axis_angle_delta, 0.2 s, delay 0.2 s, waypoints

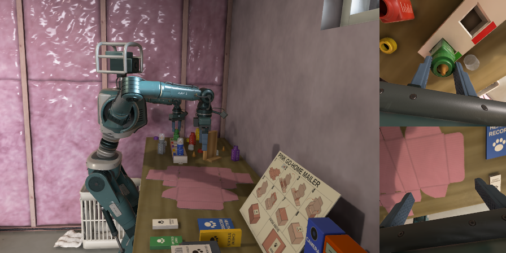R 434 -416 1081, 0 0 -100, 0 -100 0, 110. L 344 503 935, 0 0 -100, -83 -57 0, 39. Base. Camera 283 -1680 1424, 7 98 -21, 100 -6 4

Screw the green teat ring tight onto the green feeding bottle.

right position: 0.0 0.0 0.0
left position: 0.0 0.0 -0.2; rotation: 0.00 0.00 -1.00 52.6; gripper: 2.9
base: 0.0 0.0 0.0
